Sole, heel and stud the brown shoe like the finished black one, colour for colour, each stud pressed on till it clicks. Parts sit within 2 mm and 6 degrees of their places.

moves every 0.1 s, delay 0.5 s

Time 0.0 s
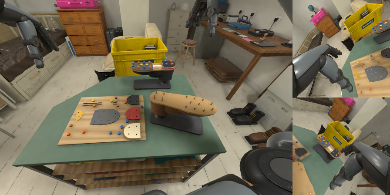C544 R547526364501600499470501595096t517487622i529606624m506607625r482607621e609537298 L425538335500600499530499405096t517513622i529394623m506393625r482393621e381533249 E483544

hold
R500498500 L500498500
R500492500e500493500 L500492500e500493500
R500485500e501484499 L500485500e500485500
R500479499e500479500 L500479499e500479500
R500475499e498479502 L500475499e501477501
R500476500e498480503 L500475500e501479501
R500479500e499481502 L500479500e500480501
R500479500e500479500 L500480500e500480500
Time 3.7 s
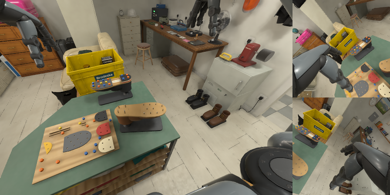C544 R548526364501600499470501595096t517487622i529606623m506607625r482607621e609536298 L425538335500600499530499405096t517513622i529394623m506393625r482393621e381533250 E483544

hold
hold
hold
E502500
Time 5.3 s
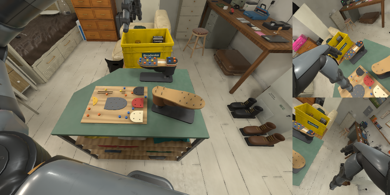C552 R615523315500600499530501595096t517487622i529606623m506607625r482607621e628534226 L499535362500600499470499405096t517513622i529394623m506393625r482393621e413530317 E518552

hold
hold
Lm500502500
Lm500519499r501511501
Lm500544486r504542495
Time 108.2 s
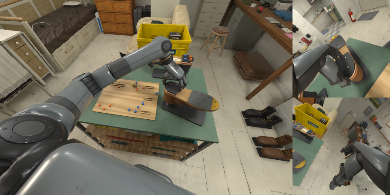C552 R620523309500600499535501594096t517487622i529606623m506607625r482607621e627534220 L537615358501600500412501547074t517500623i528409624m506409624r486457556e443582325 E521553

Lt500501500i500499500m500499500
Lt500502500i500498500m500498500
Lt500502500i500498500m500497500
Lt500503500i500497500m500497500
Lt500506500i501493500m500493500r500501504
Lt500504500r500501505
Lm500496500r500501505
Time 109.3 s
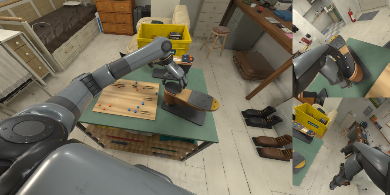C552 R620523309500600499535501594096t517487622i529606623m506607625r482607621e627534220 L537615358501600500412501547087t517506623i528402625m506402624r487458558e443582325 E521553

L500478499
L499481499r500500501
L499491500
hold
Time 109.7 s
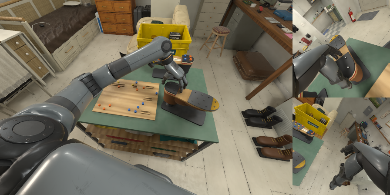C552 R620523309500600499535501594096t517487622i529606623m506607625r482607621e627534220 L537614358501600500412501547091t517507623i528400625m506400624r487459565e444581326 E521553

hold
hold
Li500499500m500501500
Lt499502499i500498500m500514499
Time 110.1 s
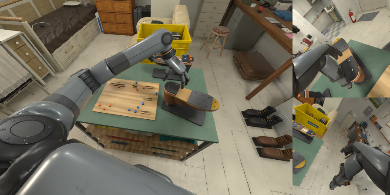C552 R620523309500600499535501594096t517487622i529606623m506607625r482607621e627534220 L537606358501600500412501547089t517506624i528401625m506400624r487460566e443578327 E521553

Lt499504499i500496500m500537486
Lt500506498i501495499m500550464
Lm500538457
Lm500519470
Lm500505488
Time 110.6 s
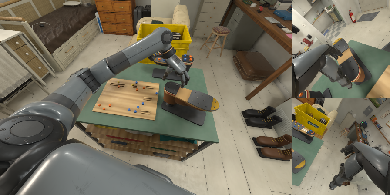C552 R620523309500600499535501594096t517487622i529606623m506607625r482607621e627534220 L537606358501600500412501547089t517506624i528400625m506401624r487460567e443578327 E521553

Lt500501500m500502493
hold
hold
hold
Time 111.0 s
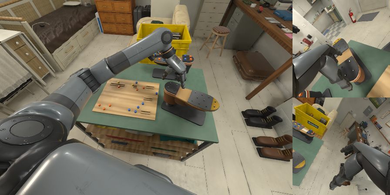C552 R620523309500600499535501594096t517487622i529606623m506607625r482607621e627534220 L537606358501600500412501547070t517512622i529397625m506453586r487460567e443578327 E521553

L490499505500497500500t500495501i500504500m500500499
L478499512500493500500t500489502i499510500
L464503519500486500500i499510500
L454508524500478500500t500489500i500507499
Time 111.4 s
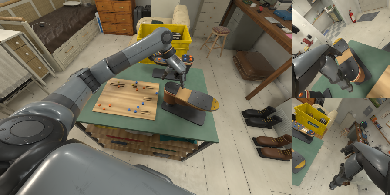C552 R620523309500600499535501594096t517487622i529606623m506607625r482607621e627534220 L537606358501600500412501547069t517513622i529398625m506456576r487460567e443578327 E521553

L448513528500471500500t500489494i500507493
L447517528499467500500t500489490i499510487
L450523527499465500500t500488485i499511485
L454528525500465501500t500489489i499510490
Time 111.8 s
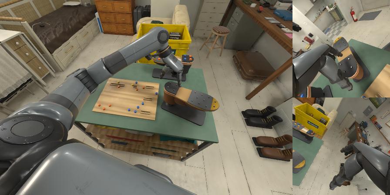C552 R620523309500600499535501594096t517487622i529606623m506607625r482607621e627534220 L530606361501600500408501540058t517506623i528406626m506456575r487460567e435579325 E521553

L458535523501465501500t500489493i499510495
L462541520501466500500t500490498i499510499
L469547516500468500500t500495499i500505499
L477549513500472500500t500497500i500503500
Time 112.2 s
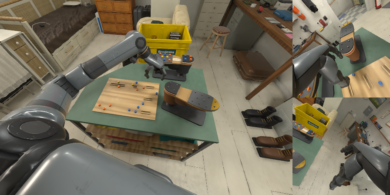C552 R620523309500600499535501594096t517487622i529606623m506607625r482607621e628534220 L508613373501600499400501495037t517491617i527419616m506456575r487460567e417581315 E521553

L486545508500478501500
L493539504501484501500t500499500i500501500
L497530501501491500500t500501500
L499522500t500499499i500503499m500500499r500500499
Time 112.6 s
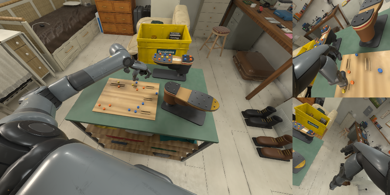C552 R620523309500600499535501594096t517487622i529606623m506607625r482607621e627534220 L490629383501600500417500445018t517478608i526431609m506456575r487460567e407586305 E521553

L500511500t500499500i500501500m500500501r500501500
Lt500498500i500501500m500500499r500500499
Li500499500m500500501r500500501
Li500499500
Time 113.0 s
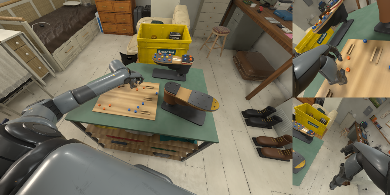C552 R620523309500600499535501594096t517487622i529606623m506607625r482607621e627534220 L484647386500600499437500422015t517476608i526432609m506456575r487460567e410594300 E521553

hold
L501502501500500501500
L502504501
L501505501
L500505500
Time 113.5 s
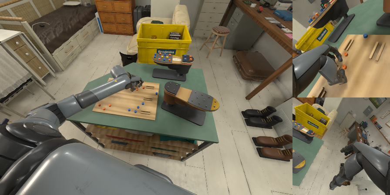C552 R620523309500600499535501594096t517487622i529606623m506607625r482607621e627534220 L484651386500600500438500422013t518474608i526433609m506456575r487460567e410596299 E521553

L500505500r500500499
L500506500
L500506500
L500506500
L500505500
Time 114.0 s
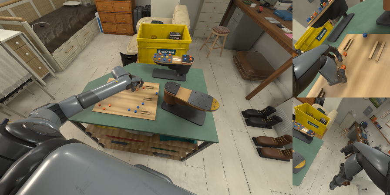C552 R620523309500600499535501594096t517487622i529606623m506607625r482607621e627534220 L484653386500600500438499422013t518474608i526433609m506456575r487460567e411596300 E521553

L500500500
hold
L500500500
hold
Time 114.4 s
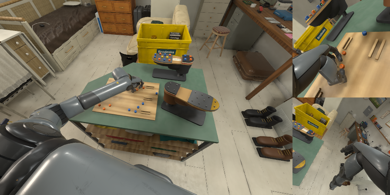C552 R620523309500600499535501594096t517487622i529606623m506607625r482607621e627534220 L484656386500600500438499422013t518474608i526433609m506456575r487460566e412597299 E521553

hold
hold
hold
Lt500495500i500504500
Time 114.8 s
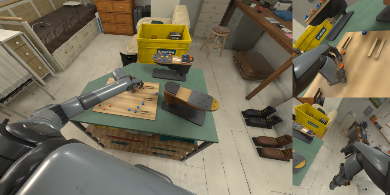C552 R620523309500600499535501594096t517487622i529606623m506607625r482607621e627534220 L484656387500600500438499422013t517474608i526433609m506456575r487460566e412597300 E521553

hold
Li500505500
Li500505500
L500501500
Lt500499500i500505500
L500502500t500498500i500505500
Lt500502500i500501500
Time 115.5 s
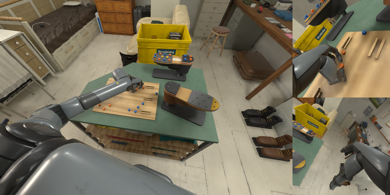C552 R620523309500600499535501594096t517487622i529606623m506607625r482607621e627534220 L484656386500600500438499422008t517471608i525436609m506456575r487460566e412597299 E521553

Lt500499499i500501499m500500498r500500499
Lt500498498i500501498m500500497r500500497
Lt501496499i500503499
Lm500500497r500500497
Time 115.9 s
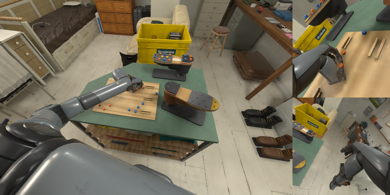C552 R620523309500600499535501594096t517487622i529606623m506607625r482607621e627534220 L484656387500600500438500422004t518469607i525441609m506456575r487460566e412597300 E521553

Lm500500497r500500497
Lm500500497
L500500500t500497499i500504499m500500497r500500497
L500493500m500500497
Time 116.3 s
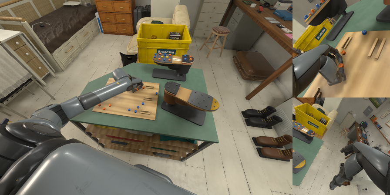C552 R620523309500600499535501594096t517487622i529606623m506607625r482607621e627534220 L484656387500600500438500422004t517469606i525442608m506456573r487460565e412597300 E521553

L500483499
L503468498t501496499m500500497r500499498
L507455497500499500500
L514448494500498500500
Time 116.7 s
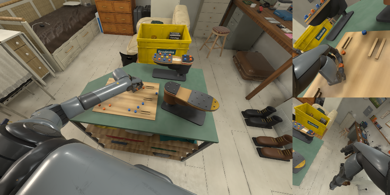C552 R620523309500600499535501594096t517487622i529606623m506607625r482607621e627534220 L484656387500600500438500422003t518469607i525442608m506456570r487460561e412597300 E521553

L523447489500498500500
L532450485500498500500
L539455482500497500500
L545462479500497500500
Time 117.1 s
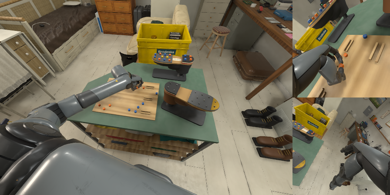C552 R620523309500600499535501594096t517487622i529606623m506607625r482607621e627534220 L485646386500600500438500422003t517469607i525443609m506456566r487459559e410594301 E521553

L549468477500497500500
L552473476499497500500
L554478475499498500500
L555483475500498500500
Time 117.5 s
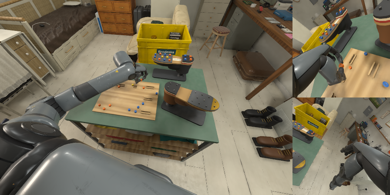C552 R620523309500600499535501594096t517487622i529606623m506607625r482607621e627534220 L497623381500600500441500419003t517469607i525443609m506456565r487459558e414591307 E521553

L556487474500497500500
L557490473500497499500e548496512
L557494473500498499500e548494509
L556498474500498500500
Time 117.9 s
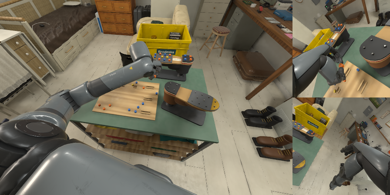C552 R620523309500600499535501594096t517487622i529606623m506607625r482607621e627534220 L519610371500600500445500417003t517469607i525443609m506456565r487459558e430592316 E521553

L556501473500497500500
L554505474
L550509476501498500500
L541512480e534494493
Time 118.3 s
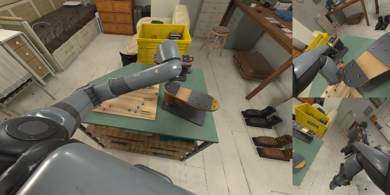C552 R620523309500600499535501594096t517487622i529606623m506607625r482607621e627534220 L544605359500600500448500414003t517469607i525443609m506456565r487459558e451590321 E521553

L532515485e522490498
L521517491500500499500e512491500
L512516495e505498498
L505512497e502502498
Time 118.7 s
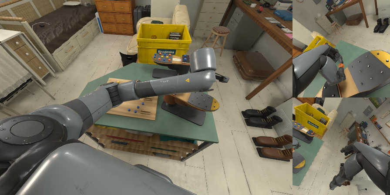C552 R620523309500600499535501594096t517487622i529606623m506607625r482607621e627534220 L568606348499600500451499413003t517469607i525443609m506456565r487459558e473588320 E521553

hold
hold
hold
hold
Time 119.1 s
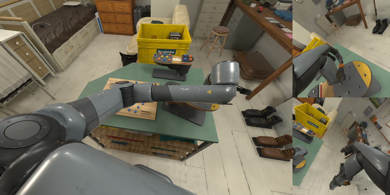C552 R620523309500600499535501594096t517487622i529606623m506607625r482607621e627534220 L581613342499600500452500412003t517469607i525443609m506456565r487459558e480585319 E521553

L501503501
L501507501
L501507500
L500505500
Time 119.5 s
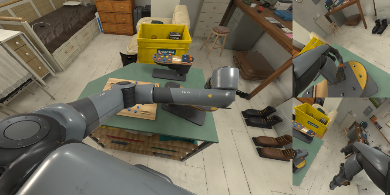C552 R620523309500600499535501594096t517487622i529606623m506607625r482607621e627534220 L582615341499600500452500412003t517469607i525443609m506456565r487459558e480585319 E521553

L500505500
L500504501
L500502500
Lt501497500i499504498r500499500
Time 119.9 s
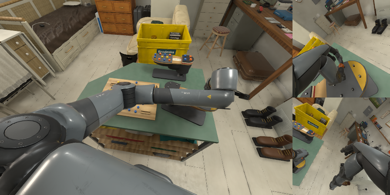C552 R620523309500600499535501594096t517487622i529606623m506607625r482607621e627534220 L582617342499600500452500412003t517469607i525443609m506456565r487459558e481586318 E521553

hold
hold
Lt501498499i500502499
Lt500500499i500499500r500501500
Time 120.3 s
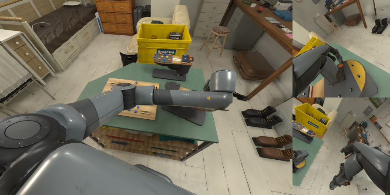C552 R620523309500600499535501594096t517487622i529606623m506607625r482607621e627534220 L582619342500600500452500412003t517469607i525443609m506456565r487459558e481587318 E521553

Lt500501499
Lt500502500i500498500
Lt500502500i500498500
Lt500503500i500497500
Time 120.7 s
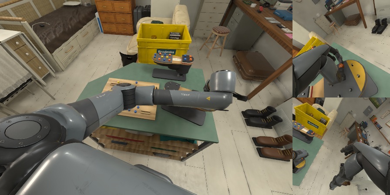C552 R620523309500600499535501594096t517487622i529606623m506607625r482607621e627534220 L582619342500600500452500412003t517469608i525443609m506456565r487458558e480587318 E521553

Lt500501500i500496500m500500502r500500502
Lt500499500m500500506r500501505
L499498500m500500506r500501506
L499494500m500500506r500501506
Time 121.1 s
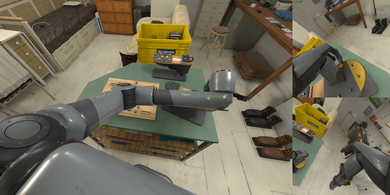C552 R620523309500600499535501594096t517487622i529606623m506607625r482607621e627534220 L582619342500600500452500412006t517471607i525441609m506456565r487459558e480587318 E521553

L500492500m500500504r500500504
L500491499m500500503
L500493499
hold
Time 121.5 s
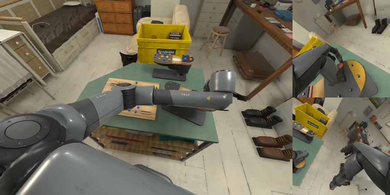C552 R620523309500600499535501594096t517487622i529606623m506607625r482607621e627534220 L582618342499600500452500412008t517472607i525437609m506456570r487460562e480587318 E521553

L500499500
hold
hold
Lt500496500i499505500
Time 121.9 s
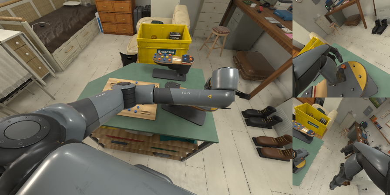C552 R620523309500600499535501594096t517487622i529606623m506607625r482607621e627534220 L582615342500600500452500412008t517471607i525437609m506456574r487460566e481586318 E521553

L500501500
L500503500t500496500i499505500
L500503499t500497500i499505499
L500502499i499505499
L500502500t500498500i499505500
L500503500t500497500i499504500
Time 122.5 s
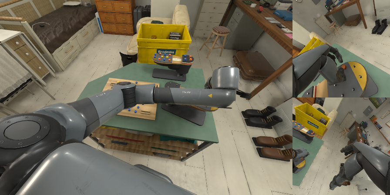C552 R620523309500600499535501594096t517487622i529606623m506607625r482607621e627534220 L582615342500600500452500412004t517468607i525440609m506456575r487460566e481585318 E521553

L499505500t500496500i499504500
L499506500t501500500i500501500
L500509501t501497498i500502498m500500499r500500499
L500511501t501498499m500500497r500500497
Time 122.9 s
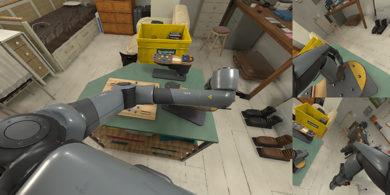C552 R620523309500600499535501594096t517487622i529606623m506607625r482607621e627534220 L582616341500600500452500412000t517466607i525446609m506456575r487460566e481586318 E521553

L499512501
L500514501m500500497r500500497
L500516502
L500517502m500500498r500499498
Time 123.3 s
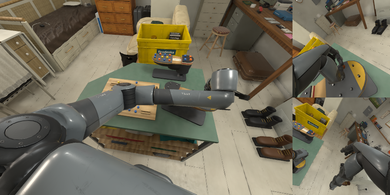C552 R620523309500600499535501594096t517487622i529606623m506607625r482607621e628534221 L583617342500600501452501412000t517465607i524449608m506456574r487460566e481586318 E521553

L500519502
L502502502500500500500
L501502502499500501500
Li500500501m500500499
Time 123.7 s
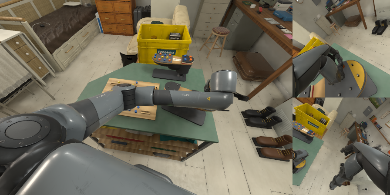C552 R620522309500600499535501594096t517487622i529606623m506607625r482607621e628534221 L583618342501600501452501412000t517464605i524450605m506456571r487460563e481587318 E521553

hold
hold
hold
L499493502499500501500
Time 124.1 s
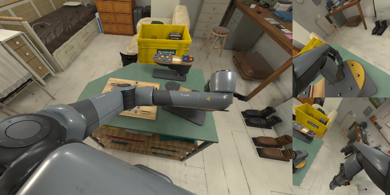C552 R620523309500600499535501594096t517487622i529606623m506607625r482607621e628534220 L583617341501600501452501412000t517464606i524450606m506456570r487459561e481587318 E521553

L495481504499499501500t501500501i500498501m500500501r500500501
L481476511500498500500t500506501i501490502m500500504r500501503e486489513
L466479518500497500500t500511501i502485502m500500506r500501505e472492516
L456485523500496500500t499510501i501486501e465499512
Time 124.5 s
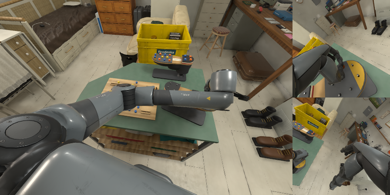C552 R620523309500600499535501594096t517487622i529606623m506607625r482607621e628534221 L583617341501600501452501412000t517464606i524450607m506456569r487459561e481587318 E521553

L453492524500496501500
L453497525500496501500t500503500r500500501
L454500525500495501500
L453503525500494501500
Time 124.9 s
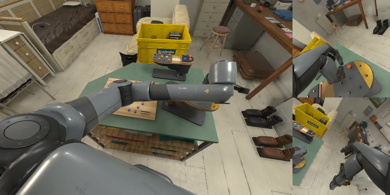C552 R620523309500600499535501594096t517487622i529606623m506607625r482607621e627534220 L574608346500600500455500411003t518468607i525441609m506456572r487460564e474584322 E521553

L453505524499494500500e461502498
L453506525499494500500
L454507525500494500500
L453510524500494501500
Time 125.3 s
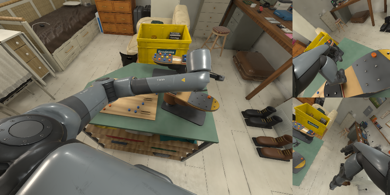C552 R620523309500600499535501594096t517487622i529606623m506607625r482607621e627534220 L553606357500600500461500408013t517474607i526433609m506456575r487460567e457586324 E521553

L454511524500494501500
L455512524500494500500
L454514524500494500500e469497490
L455517524500494501500e471496490
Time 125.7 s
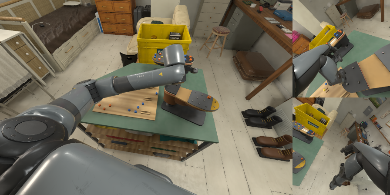C552 R620523309500600499535501594096t517487622i529606623m506607625r482607621e627534220 L533609367500600500469500405013t517475607i526433609m506456575r487460567e440588322 E521553

L456519524500494501500e475498488
L457521523500494500500e478499487
L457524522500494500500e480499487
L460527521500495500500e484501488
